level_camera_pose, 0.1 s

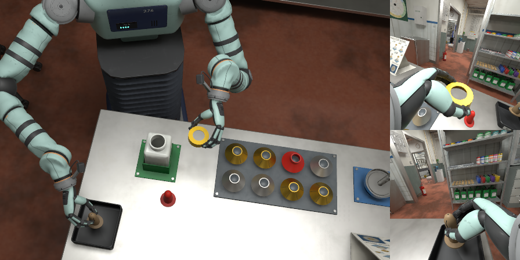R -237 1265 302, 74 60 -29, -36 -1 -93, 16, tips 12 24 104, 17 51 105, 3 53 105. L 73 1109 505, -66 57 -49, -59 0 81, 53, tips 12 -6 105, 18 -71 105, 4 -73 105. Camera 2186, 5 90 43, 100 -5 0
R441816325574560471464499407016t500500500i500500500m500500500 L518777376434557451441500581053t500500500i500500500m500500500

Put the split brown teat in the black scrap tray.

R441819325574560471464499407001t500509498i500494498m500496499 L518777376434557451441500581038t502474496i500517498m500510499
